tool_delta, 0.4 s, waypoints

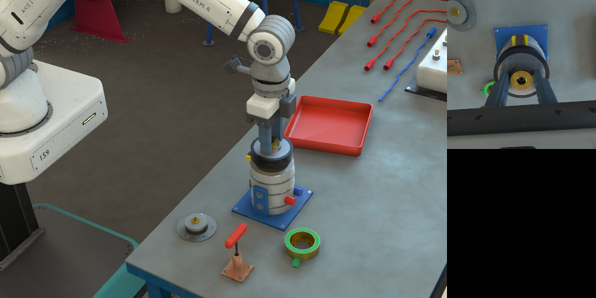R 43 810 1062, -2 100 0, 51 1 86, 36. Camera 971, -4 61 79, 100 6 0

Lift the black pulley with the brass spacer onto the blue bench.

R499500487500498607490
